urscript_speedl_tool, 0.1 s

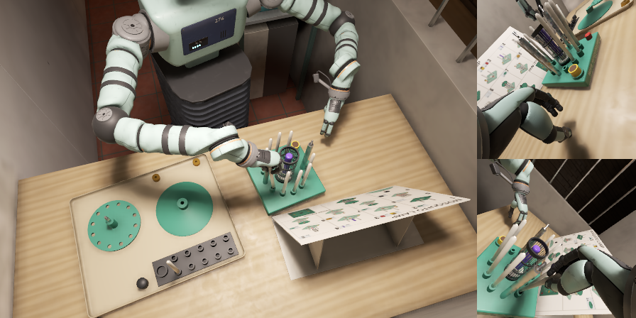R 82 811 394, 12 99 3, 99 -12 -3, 3, tips 13 31 105, 20 46 105, 5 46 105. L 285 937 612, 0 100 0, 19 0 98, 30, tips 12 -18 105, 20 -61 106, 5 -61 105. Base. Camera 1000, 0 89 46, 100 1 0

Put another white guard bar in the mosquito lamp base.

speedl(in_tool([-0.009, -0.006, 0.002, 0.00, 0.01, 2.13]), a=5) # right
rq_move(255) # right
set_thumb([0.000, 0.000, 0.000]) # right
set_index([0.000, 0.000, 0.000]) # right
set_middle([0.000, 0.000, 0.000]) # right
speedl(in_tool([0.000, 0.000, 0.000, 0.00, 0.00, 0.00]), a=5) # left
rq_move(159) # left
set_thumb([0.000, 0.000, 0.000]) # left
set_index([0.000, 0.000, 0.000]) # left
set_middle([0.000, 0.000, 0.000]) # left
set_base([0.000, 0.000, 0.00])
